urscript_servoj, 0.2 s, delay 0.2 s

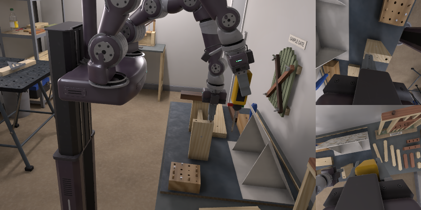R joints 0 17 5 115 1 20 0, 493 -187 1290, 38 1 -92, -1 -100 -1, 46. L joints -21 47 16 96 0 20 -70, 441 46 1070, 1 0 -100, -100 2 -1, 0. Torso joints 963. Base. Camera 280 -1007 1572, -6 91 -41, 99 9 6
servoj([-0.0029, 0.2900, 0.0947, 2.0095, 0.0111, 0.3527, -0.0001]) # right
rq_move(130) # right
servoj([-0.3608, 0.8204, 0.2869, 1.6684, -0.0085, 0.3521, -1.2258]) # left
rq_move(255) # left
set_torso([0.963])
set_base([0.000, 0.000, 0.0000])

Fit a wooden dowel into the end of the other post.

servoj([-0.0012, 0.2851, 0.0943, 2.0136, 0.0137, 0.3532, -0.0040]) # right
rq_move(157) # right
servoj([-0.4340, 0.8142, 0.2762, 1.6566, 0.0036, 0.3914, -1.1680]) # left
rq_move(239) # left
